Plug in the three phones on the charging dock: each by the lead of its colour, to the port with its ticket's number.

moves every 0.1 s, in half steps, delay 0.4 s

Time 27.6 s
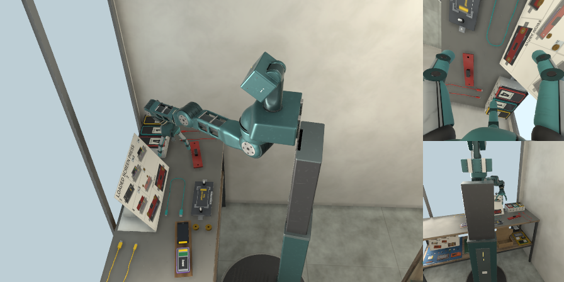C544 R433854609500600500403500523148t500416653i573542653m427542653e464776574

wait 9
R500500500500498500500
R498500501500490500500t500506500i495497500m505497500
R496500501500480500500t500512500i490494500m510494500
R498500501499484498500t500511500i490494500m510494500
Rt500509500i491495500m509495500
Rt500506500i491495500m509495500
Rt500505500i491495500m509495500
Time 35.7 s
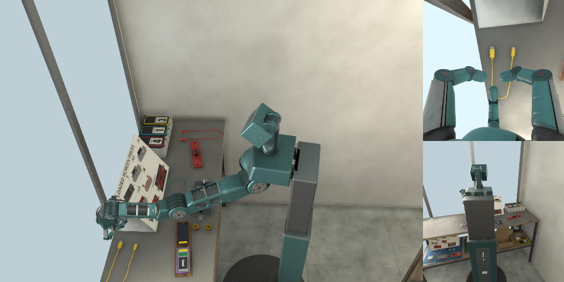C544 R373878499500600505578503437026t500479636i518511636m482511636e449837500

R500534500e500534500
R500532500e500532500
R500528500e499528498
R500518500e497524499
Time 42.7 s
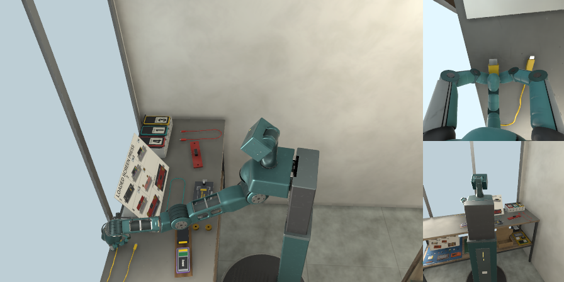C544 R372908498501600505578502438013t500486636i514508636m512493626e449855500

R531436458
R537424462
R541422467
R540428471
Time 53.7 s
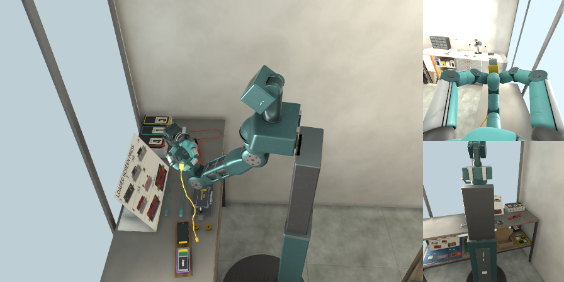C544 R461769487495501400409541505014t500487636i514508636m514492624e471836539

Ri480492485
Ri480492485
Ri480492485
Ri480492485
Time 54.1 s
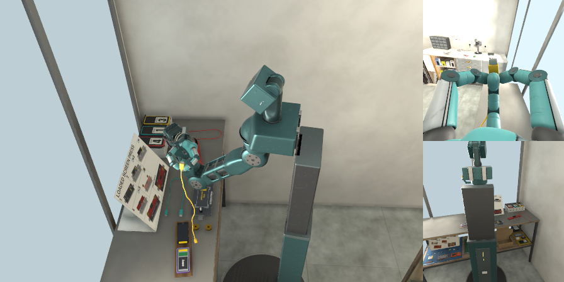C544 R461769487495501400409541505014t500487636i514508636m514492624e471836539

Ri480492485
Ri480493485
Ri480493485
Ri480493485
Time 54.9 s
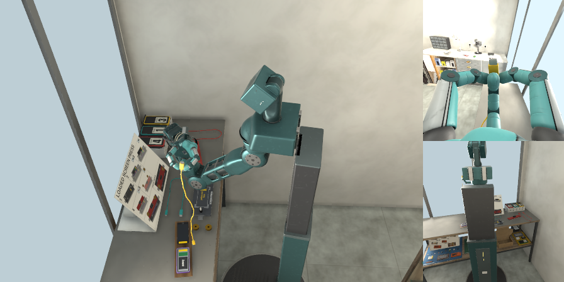C544 R461769487495501400409541505014t500487636i514508636m514492624e471836539

Ri480493485
Ri480493485
Ri480493485
Ri480493485
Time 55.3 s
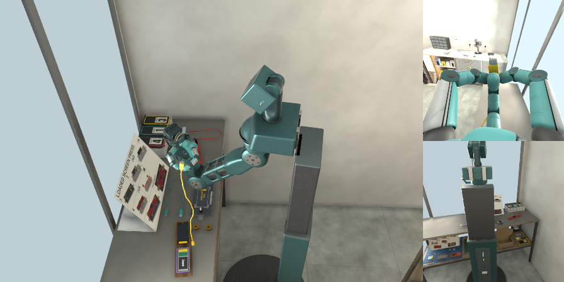C544 R461769487495501400409541505014t500487636i514508636m514492624e471836539

Ri480493485
Ri480493485
Ri480493485
Rt501512492i480493485
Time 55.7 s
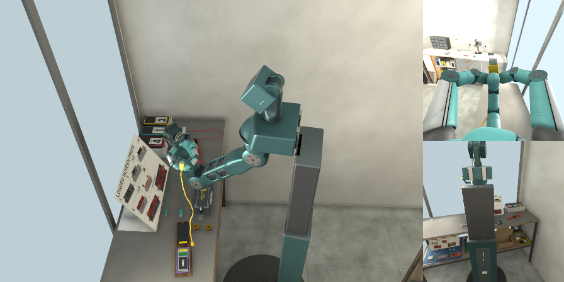C544 R461769487495501400409541505014t500487636i514508636m514492624e471836539

Rt501512492i480493485
Rt501512492i480493485
Rt501512492i480493485
Rt501512492i480493485
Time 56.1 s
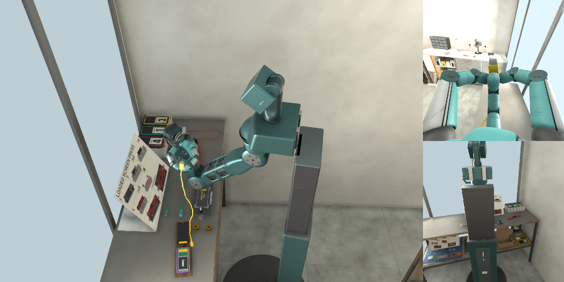C544 R461769487495501400409541505014t500487636i514508636m514492624e471836539

Rt501512492i480493485
Rt501512492i480493485
Rt501512492i480493485
Rt501512492i480493485
Rt501512492i480493485
Rt501512492i480493485
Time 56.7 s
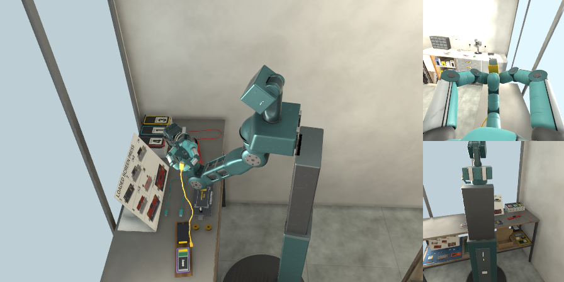C544 R461769487495501400409541505014t500487636i514508636m514492624e471836539

Rt501512492i480493485
Rt501512492i480493485
Rt501512492i480493485
Rt501512492i480493485 B500500504
Rt501512492i480493485 B500500510
Rt501512492i480493485 B500500517
Rt501512492i480493485 B500500524
Rt501512492i480493485 B500500530
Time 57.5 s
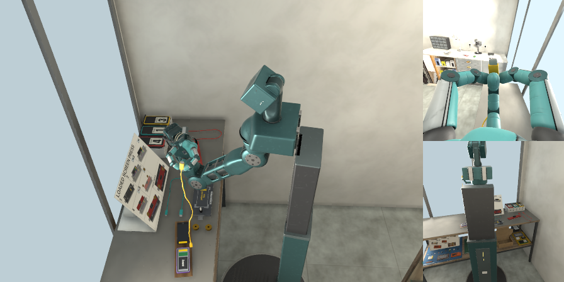C544 R461769487495501400409541505014t500487636i514508636m514492624e471836539

Rt501512492i480493485 B500500536
Rt501512492i480493485 B500500542
Rt501512492i480493485 B500500547
Rt501512492i480493485 B500500553
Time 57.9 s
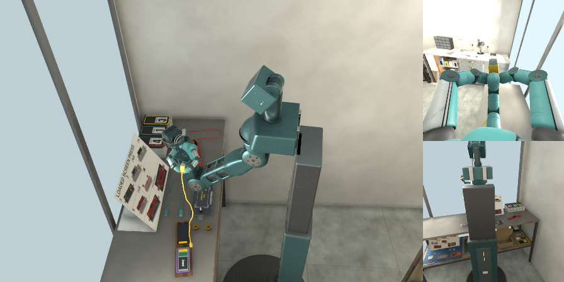C544 R462769483500501400409541501014t500487636i514508636m514492624e470836535

Rt501512492i480493485 B500500558
Rt501512492i480493485 B500500563
Rt501512492i480493485 B500500567
R502500498t501512492i480493485 B500500571
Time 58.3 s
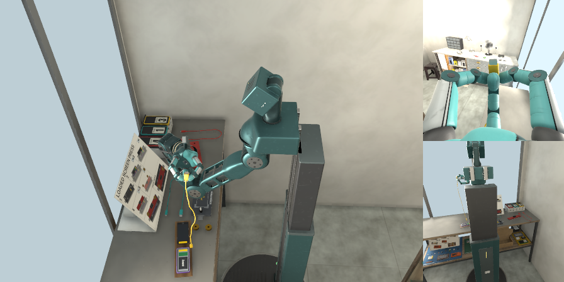C544 R467769473512501401409541490014t500487636i514508636m514492624e468836525

Rt501512492i480493485 B500500574
Rt501512492i480493485 B500500577
Rt501512492i480493485 B500500580
Rt501512492i480493485 B500500582
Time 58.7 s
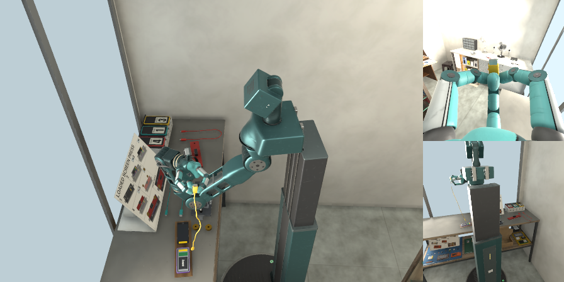C544 R476769458530501405413541473014t500487636i514508636m514492624e467836510

Rt501512492i480493485 B500500584
Rt501512492i480493485 B500500585
Rt501512492i480493485 B500500587
Rt501512492i480493485 B500500587
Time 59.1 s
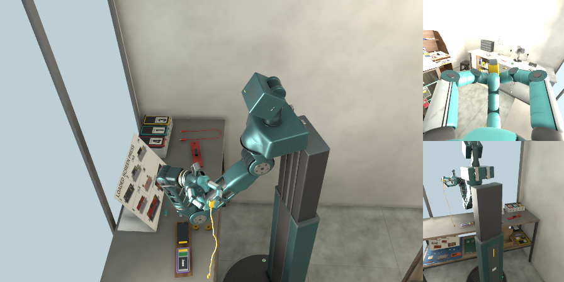C544 R491769443551501414421541454014t500487636i514508636m514492624e471836491

Rt501512492i480493485 B500500585
Rt501512492i480494485 B500500584
Rt501512492i480494485 B500500584
Rt501512492i480494486 B500500582
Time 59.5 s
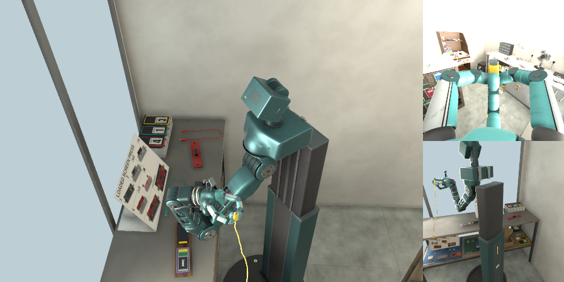C544 R511769430571501430436541435014t500487636i514508636m514492624e480836472

R500498500t501512492i480494486 B500500579
Rt501512492i480494486 B500500575
Rt501512492i480494486 B500500572
Rt501512492i480494486 B500500568
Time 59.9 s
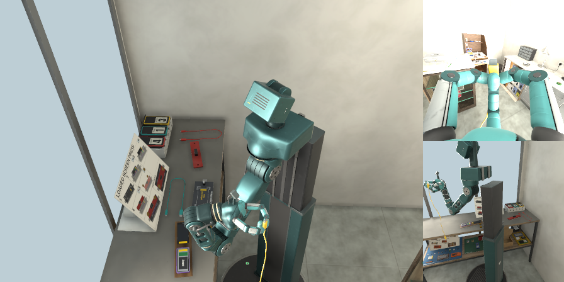C544 R534769424587501450454541421014t500487636i514508636m514492624e493836456

Rt501512492i480494486 B500500564
Rt501512492i480494486 B500500559
Rt501512492i480494486 B500500555
Rt501512492i480494486 B500500549
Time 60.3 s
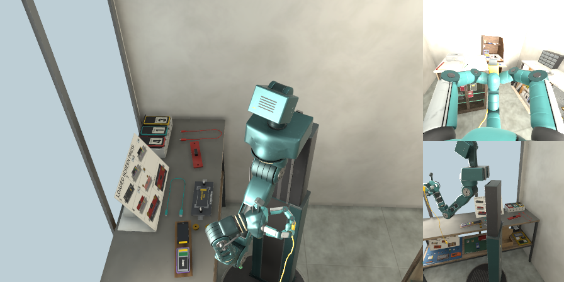C544 R555769422596501471473541413014t500487636i514508636m514492624e508836444

R498500501t501512492i480494486 B500500543
Rt501512492i480494486 B500500537
Rt501512492i480494486 B500500532
Ri480494486 B500500525
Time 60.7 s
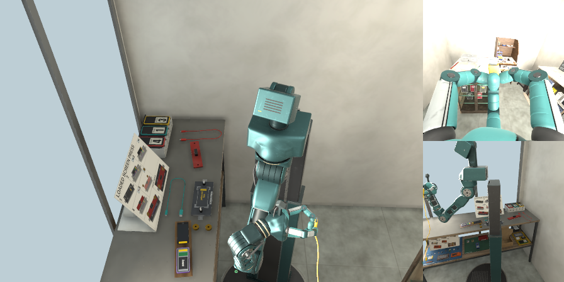C544 R572769425599501489489541409014t500487636i514508636m514492624e521836438

Ri480494486 B500500518
Ri480494486 B500500512
R498500499i480494486
Ri480494486 B497500501
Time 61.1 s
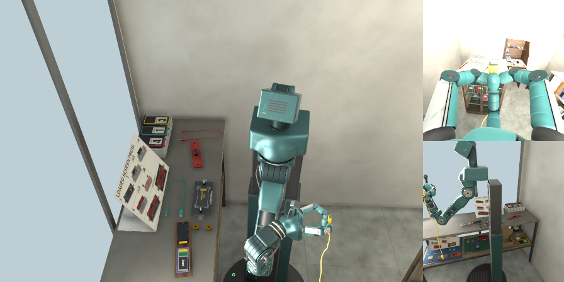C544 R582769428600501501500541409014t500487636i514508636m514492624e530836435

Ri480494486 B490500500
Ri480494486 B481500500
Ri480494486 B472500500
Ri480494486 B463500500
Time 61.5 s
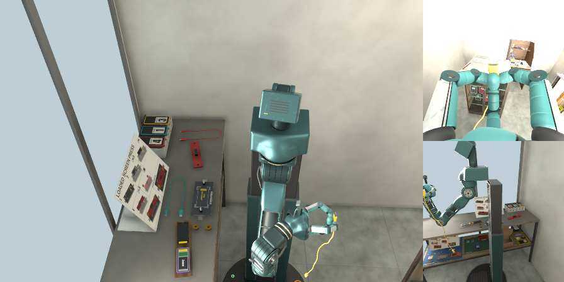C544 R586769430600501505504541409014t500487636i514508636m514492624e534836434

Ri480494486 B456500500
Ri480494486 B450500500
Rt501512491i480494486 B444500500
Rt501512491i480494486 B439500500
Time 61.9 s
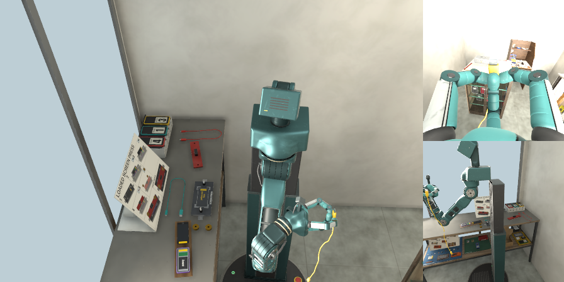C544 R586769434600501505504541409014t500487636i514508636m514492624e535836442

Rt501512491i480494486 B435500500
Rt501512491i480494486 B432500500
Rt501512491i480494486 B430500500
Rt501512491i480494486 B429500500
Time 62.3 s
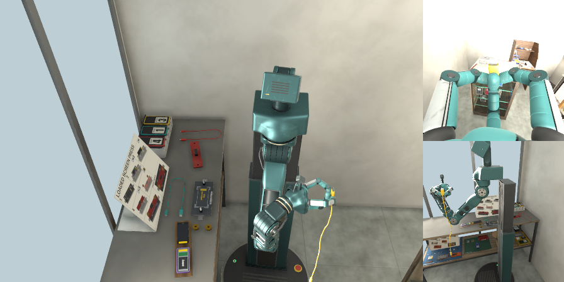C544 R589769457600501505504541409014t500487636i514508636m514492624e538836463

R500500500t501512491i480494486 B430500500
Rt501512491i480494486 B431500500
Rt501512491i480494486 B434500501
Rt501512491i480494486 B437500501
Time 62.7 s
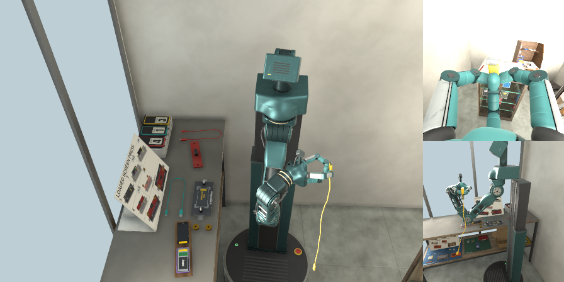C544 R594769487600501505504541409014t500487636i514508636m514492624e542836491

Rt501512491i480494486 B442500500
Rt501512491i480494486 B447500500
Rt501512491i480494486 B454500500
Rt501512491i480494486 B461500500
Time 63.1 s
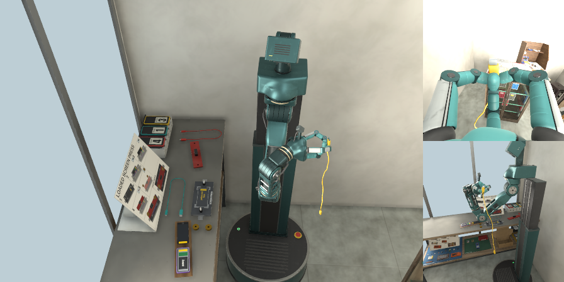C544 R598769516600501505504541409014t500487636i514508636m514492624e546836521

Rt501512491i480494486 B469500500
Rt501512491i480494486 B477500500
Rt501512491i480494486 B486500500
Rt501512491i480494486
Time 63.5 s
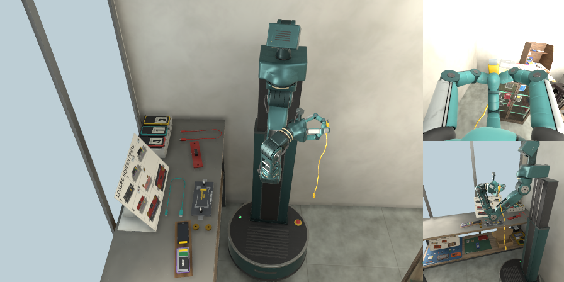C544 R601768540600501505504541409014t500487636i514508636m514492624e549836544

Rt501512491i480494486 B499500497
Rt501512491i480494486 B500500491
Rt501512491i480494486 B500500484
Rt501512491i480494486 B500500477
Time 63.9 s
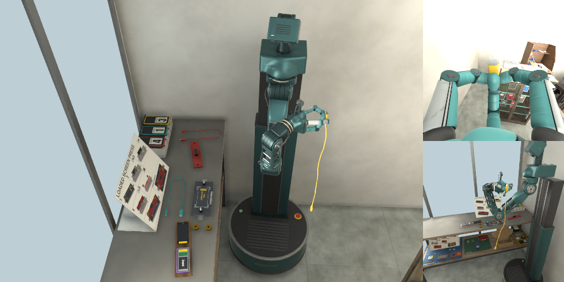C544 R603768550600501505504541409014t500487636i514508636m514492624e551836554

Rt501512491i480494486 B500500471
Rt501512491i480494486 B500500465
R497500499500502500500t501512491i480494486 B500500459
Rt501512491i480494486 B500500453
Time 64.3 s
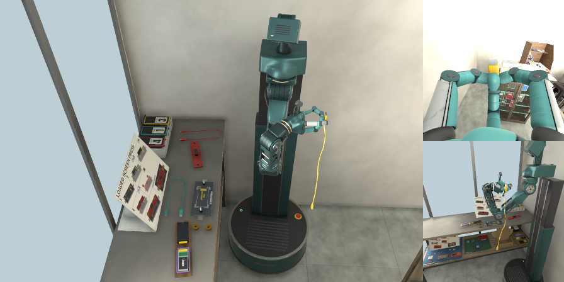C544 R601769548600501503502541409014t500487636i514508636m514492624e549836555

Rt501512491i480495486 B500500448
Rt501512491i480495486 B500500443
Rt501512491i480495486 B500500438
Rt501512491i480495486 B500500434
